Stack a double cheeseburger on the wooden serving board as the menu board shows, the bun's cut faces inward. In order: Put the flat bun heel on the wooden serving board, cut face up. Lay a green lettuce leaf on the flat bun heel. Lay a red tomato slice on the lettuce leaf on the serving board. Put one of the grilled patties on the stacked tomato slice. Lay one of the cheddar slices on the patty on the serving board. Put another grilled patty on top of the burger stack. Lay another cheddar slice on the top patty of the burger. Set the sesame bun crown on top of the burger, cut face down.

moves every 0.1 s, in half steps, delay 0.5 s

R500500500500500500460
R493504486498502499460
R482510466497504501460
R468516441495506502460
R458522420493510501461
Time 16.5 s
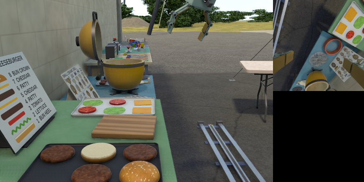C514 R564518621466590526409476467176e653365532

R450524406491512501500
R447526398488514502500
R446528395486514503500
R444528395484516502500
R444530395484516502500
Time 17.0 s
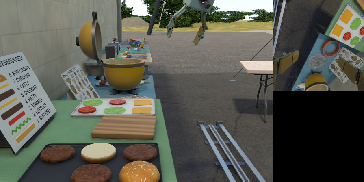C514 R557521609467591525407474473133e650365528

R444528395483516504500
R444528395481518503500
R446528395481520503500
R444530395481520503500
R444530395480520500500
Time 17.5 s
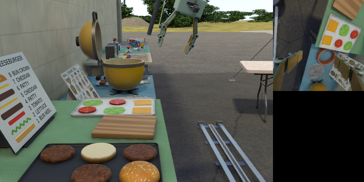C514 R543529581469593520405471491123e640367520

R444528395480520500500
R444528395480520500500
R444528395480520502500
R444528395480520500500
R445528393480522500500
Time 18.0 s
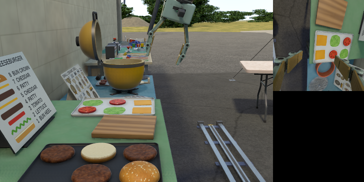C514 R527537552472595513406470514123e627370512

R442528394482522501500
R444530395482522501500
R444530395481520499500
R444528395481520499500
R443528396483520499500
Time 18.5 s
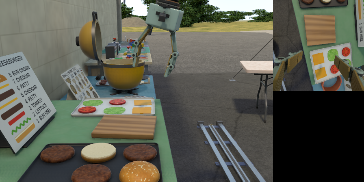C514 R512544523475597505411475538123e613376503

R444528395483520499500
R442528394483518499500
R444528395484518498500
R443528396486518498500
R442528396487516499500
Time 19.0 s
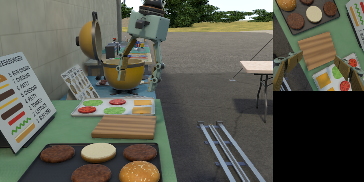C514 R499551498477597498420482558123e601383494

R443528396487514499500
R447532402487514501500
R454538414488512502500
R465542433491508501500
R473548454493504501500
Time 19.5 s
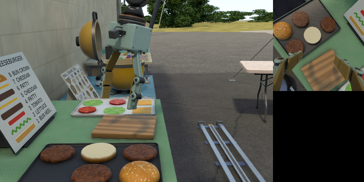C514 R484559469480598492432493573123e587394482

R484548476
R492542492
R498526499
R499510502
R499500502
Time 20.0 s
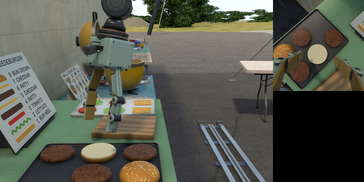C514 R472571445482598487441500581123e574409469

hold
hold
R500502500
R499508502
R497512501
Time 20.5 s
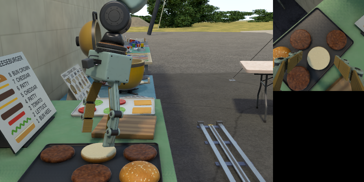C514 R471577444481597486441500580123e571412468

R497512501
R497510501
R497510501
R497512501
R500512500
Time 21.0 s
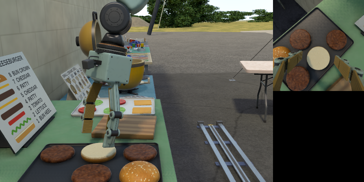C514 R471579444481597486441500580123e570413468

R500512500
R500510500
R500510500
R502510501
R500512500
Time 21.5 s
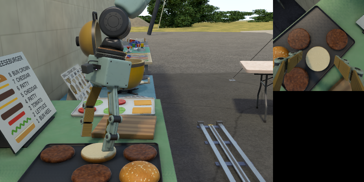C514 R470582445481597486441500580123e568415468

R500512500
R500510500
R500510500
R500510500
R500510500
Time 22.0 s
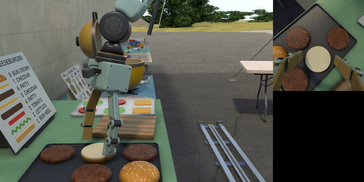C514 R470584445481597486441500580123e567416468

R500506500
R500508500
R500508500
R500506500
R500506500
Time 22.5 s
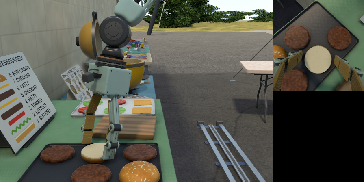C514 R470587445480597486441500580123e566418468

R500506500
R500508500
R500506500
R500506500
R500506500
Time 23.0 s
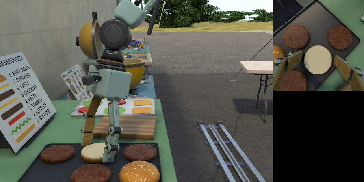C514 R470589445480597486441500580123e565420468

R500508500
R500500500
hold
hold
hold
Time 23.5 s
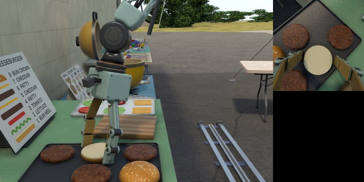C514 R470591445480597486441500580123e564420468

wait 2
R501498498499500502490
R499494497498500504490
R499494497497500503460
R500496500497500503460
R502498501499500502460
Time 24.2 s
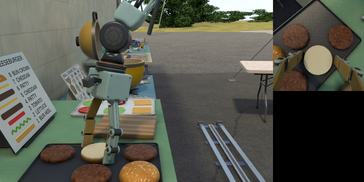C514 R470591445480597486441500580123e564420468

R502496501499500502464
R500498500497500503500
hold
R501502503499500502500
R502500501499500502500
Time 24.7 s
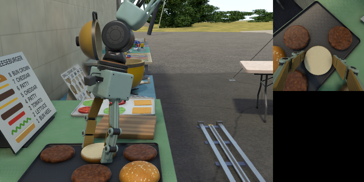C514 R470589444478596484441500580095e566419468

R502500501497500503500
hold
hold
hold
R500480500
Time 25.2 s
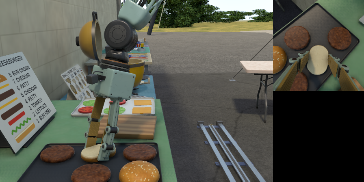C514 R471589445476595482441500581073e566418469

R501458503
R506438516500502500500
R512436533500506500500
R521446559500510500500
R527464581501514498500
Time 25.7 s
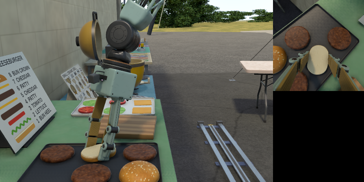C514 R470588445475595481441500580073e567416470

R531484593501516498500
R533494594501518498500
R533500594501518498500
R533502594501520498500
R532502596501520498500
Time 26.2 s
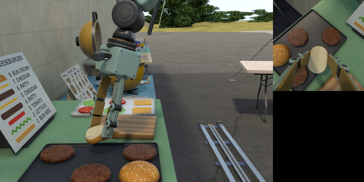C514 R474573454473595483445500584073e575407474

R533504594503518499500
R531516587503514497500
R527524576503512499500
R519536558503508499500
R512544538503504499500
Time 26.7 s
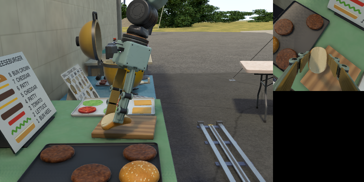C514 R484572483470594487463501593072e582399491

R508544516
R505534504
R500518500
R500508500
hold
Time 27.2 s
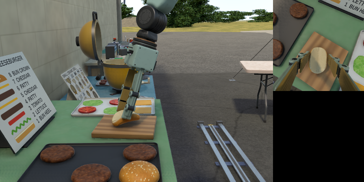C514 R489579501469595490471501596072e581401501

hold
R498504499500502500540
R498508499499502502540
R498506499499500502540
R499502502499500502540
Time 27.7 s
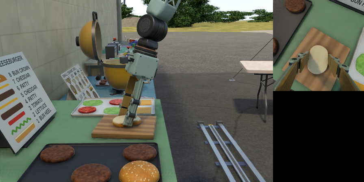C514 R490584501469595491471500596073e578404501

R497502501500500500535
R500500500
hold
hold
hold
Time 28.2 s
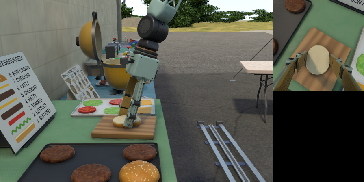C514 R490585501468594491472500596093e577404501

R499478502
R496458509500502500467
R491452537499506497500
R480462570500510496500
R474476593500516494500
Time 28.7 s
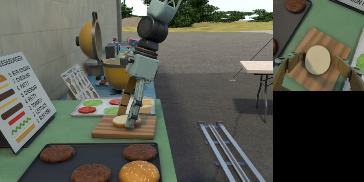C514 R490585501469595491472500596121e577404501

R472490599500520494500
R469502602500522494500
R470502602502524494500
R472504599504524495500
R472506592504520495500
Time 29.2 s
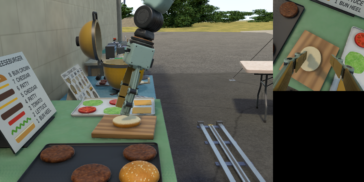C514 R486574515471595493479501598088e582401507

R478506580503516497500
R481504566504512500500
R486504550504508502500
R489506537
R494504519502502501500
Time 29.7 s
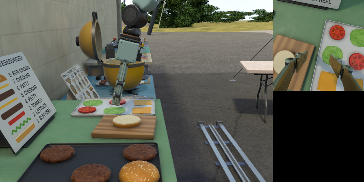C514 R478575542476597498499502600088e577409520

R498500506
hold
hold
R498522499
R498546499501500498500
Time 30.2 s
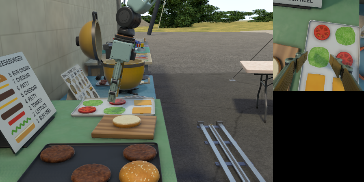C514 R474576554477597500506501600088e575413527

R497556501
R498546499
R500532500
R500526500
R500514500
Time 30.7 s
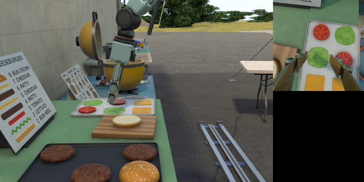C514 R474581554478597501506501600088e573416527

R500506500500500500490
R500506500501500503490
R500506500501500503490
R501506498500500504500
R502506501501500503490
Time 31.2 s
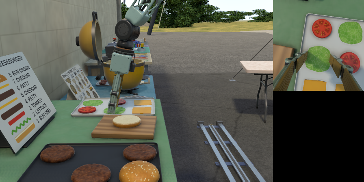C514 R474589554478598501506500600088e569421528

R502506501501500503490
R502506501501500503490
R502506501501500503490
R503506499501500503490
R502506501500500504490
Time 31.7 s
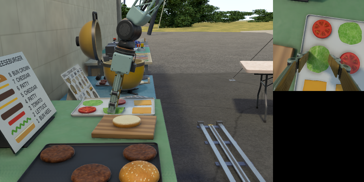C514 R474589554476597501506500600078e570420528

R502506501500500504490
R504506502501500503490
R502508501501500503490
R502508501501500503490
R502508501499500502490
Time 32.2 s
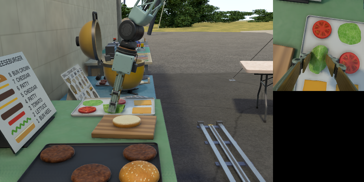C514 R474588554473596501506500600053e571419528

R502508501499500502490
R502508501501500503490
R502508501500500504490
R502508501500500504490
hold
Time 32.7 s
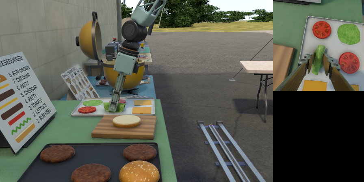C514 R474588554470595501506500600031e572418528

R501506498500500500497
R500506500
hold
R500502500
R500486500
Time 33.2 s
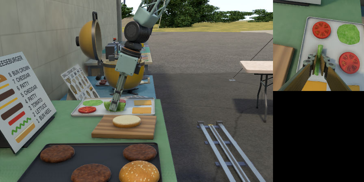C514 R474589554467594502506500600012e573417528

R502464496
R509442478500498500500
R515436454501494498500
R521448429501492498500
R526466411501488498500
R529480404500486500500
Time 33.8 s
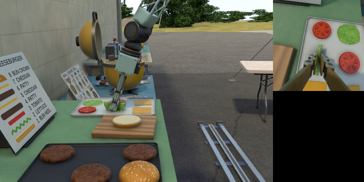C514 R474587554467594502506500600009e574415528

R529484404498484499500
R529486404497484497500
R529488404497484497500
R528492406498486499500
R525494413498488499500
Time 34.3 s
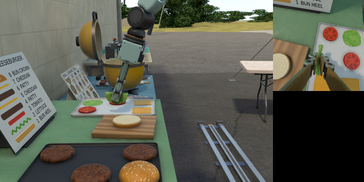C514 R480574537467594500499499600009e582403515

R523502425497492497500
R517510442497494497500
R510520465
R505526483
R500520496
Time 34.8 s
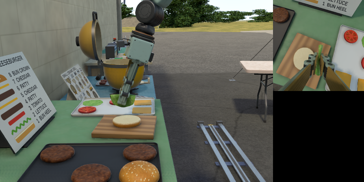C514 R488570511467594496485499599009e586396502

R500506500
hold
hold
R500500500499500502511
hold
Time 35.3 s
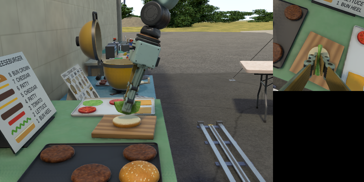C514 R491575500468595495482499598009e584397498

R500498500499500502500
hold
hold
hold
hold
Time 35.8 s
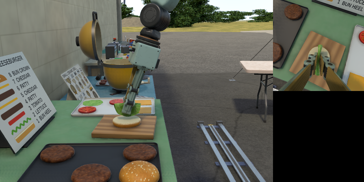C514 R491575500468594494482500598009e584397498

hold
R500500500500500500510
hold
hold
hold
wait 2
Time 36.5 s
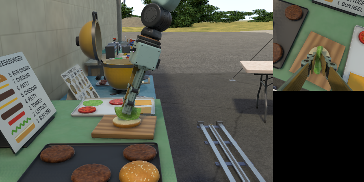C514 R491574500467594494482500598020e585397498

hold
hold
R488492514
R474488532500500500540
R456490553500498500540
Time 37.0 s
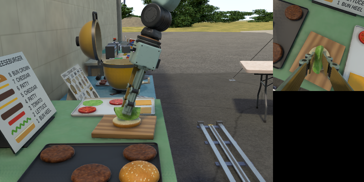C514 R491574500467594494482500598030e585397498

R439496568500494500540
R431498577501490498540
R428500580501488498540
R426500580502488501500
R428502580502488501500
R428504579502488501500
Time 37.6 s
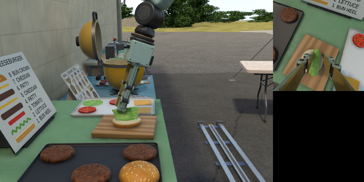C514 R482572511468594493480500598054e582400505

R428508580501488503500
R429510577501488503500
R434510575503490503500
R442510562503492503500
R451510551
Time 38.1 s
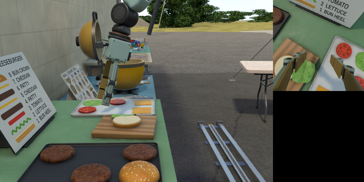C514 R463572533473596490468501595094e572414519

R462510538502498505500
R473508528
R485502515
R496500505501500503500
hold
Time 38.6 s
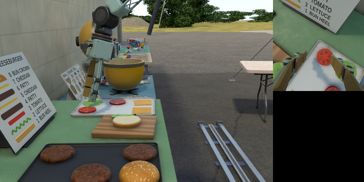C514 R446575552475596487459502591094e563432530

hold
R511488489
R523478481500504500494
R532478474499514497500
R536490472499526493500
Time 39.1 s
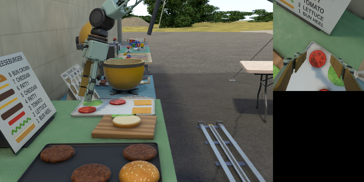C514 R442576556474596487458501591094e561436533

R536498472498532490500
R530496474498534490500
R529498477499534491500
R526500478499534491500
R526500478499536491500
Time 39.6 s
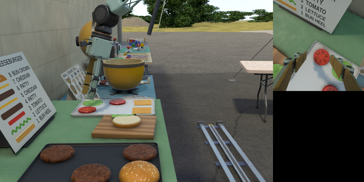C514 R448573552473596489466501594089e564429530

R524502480499536491500
R524498480499534493500
R525498482499534493500
R523502481500534494500
R523502481500534494500
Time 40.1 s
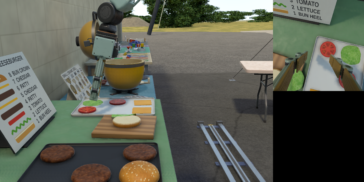C514 R456572545477597496499504600088e568422523

R523500481500534496500
R522498483502536496500
R523498481502536496500
R523500481502534496500
R525502482502534496500
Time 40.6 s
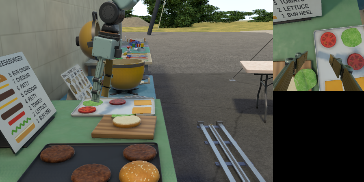C514 R463572539482598503535504594088e569417516

R523500481502536496500
R523500481503536497500
R525500482503534497500
R526500480503534499500
R526500480503536499500
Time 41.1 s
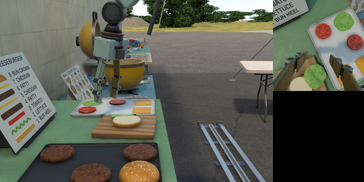C514 R470572534486599509565502576088e571413510

R527500477503536499500
R529500477504534500500
R532500476504534500500
R533500473504534500500
R532500476504526500500
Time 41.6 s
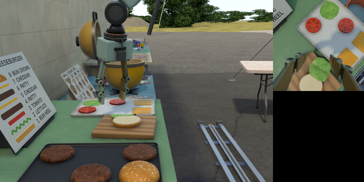C514 R476572529491598515587501550088e572411504

R528500479503516499500
R514500486
hold
hold
hold
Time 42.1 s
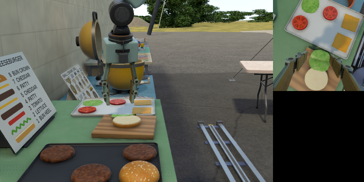C514 R485572523495598521598501521088e574408497

R501524503
R502546505
R500554504
R501544503
R500534500
